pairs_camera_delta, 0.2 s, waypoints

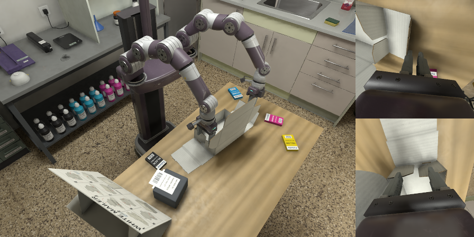R 135 90 1135, 3 67 74, -64 -56 53, 67. L 409 -65 1300, -15 86 49, 74 -23 63, 15. Base. Camera 993, -1 -67 -74

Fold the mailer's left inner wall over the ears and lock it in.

R: position x=-2 y=+8 z=+7 rotation rx=-0.1 ry=-0.4 rz=+0.3 grip=+1 | L: position x=-15 y=+20 z=+2 rotation rx=-4.5 ry=-4.0 rz=+3.6 grip=+1 | base forward=+0 left=+0 turn_left=+0.0
